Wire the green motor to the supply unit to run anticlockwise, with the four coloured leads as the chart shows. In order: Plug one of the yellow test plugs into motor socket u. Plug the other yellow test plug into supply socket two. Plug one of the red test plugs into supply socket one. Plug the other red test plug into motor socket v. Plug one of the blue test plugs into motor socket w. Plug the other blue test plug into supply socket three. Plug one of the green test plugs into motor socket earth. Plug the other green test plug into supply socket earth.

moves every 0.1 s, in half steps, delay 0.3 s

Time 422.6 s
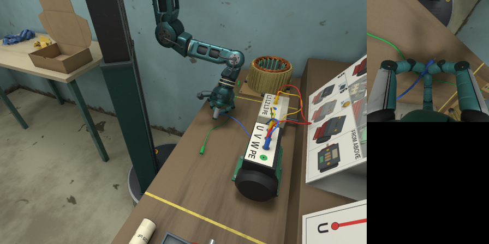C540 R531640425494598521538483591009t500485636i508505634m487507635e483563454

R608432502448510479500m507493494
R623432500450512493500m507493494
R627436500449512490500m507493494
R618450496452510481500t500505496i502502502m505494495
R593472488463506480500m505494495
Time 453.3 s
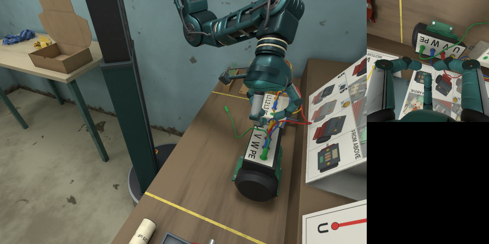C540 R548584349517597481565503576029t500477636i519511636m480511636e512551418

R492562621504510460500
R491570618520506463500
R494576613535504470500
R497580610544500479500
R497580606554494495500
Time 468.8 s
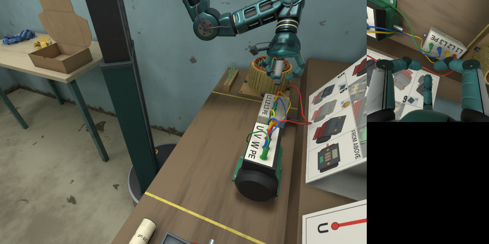C540 R578591406514598488552503586029t500477636i520511636m480512637e520555444

R396450507457506497500t500484515i513508514m486508514
R380482503469506505500i509505510m491505510
R377512502484504505500
R389532499t500499501
R408536501
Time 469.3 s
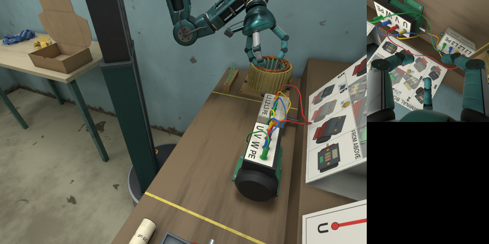C540 R560573407527587458555522581070t500457650i537522650m462522650e501561451

R430532501499500502500
R453524501
R475514501
hold
hold
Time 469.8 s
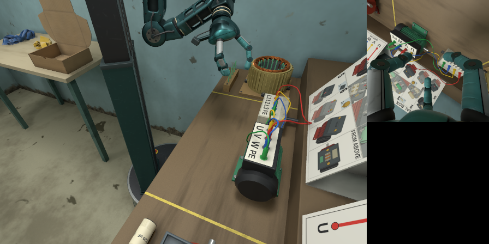C540 R536581407525585454555527579076t500454652i540523653m460523653e472562454

hold
hold
hold
hold
hold
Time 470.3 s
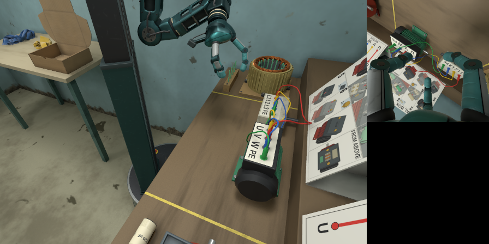C540 R534582407525585454555527579076t500454652i540523653m460523653e468561455

hold
hold
hold
hold
hold
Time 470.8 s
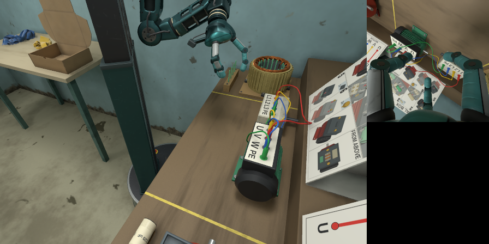C540 R534582407525585454555527579076t500454652i540523653m460523653e468561455

hold
hold
hold
hold
hold
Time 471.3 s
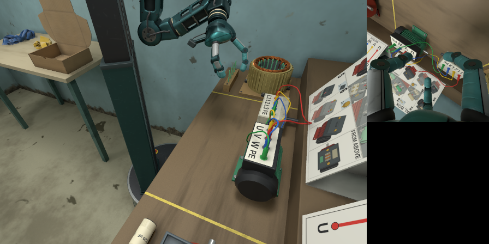C540 R534582407525585454555527579076t500454652i540523653m460523653e468561455

done
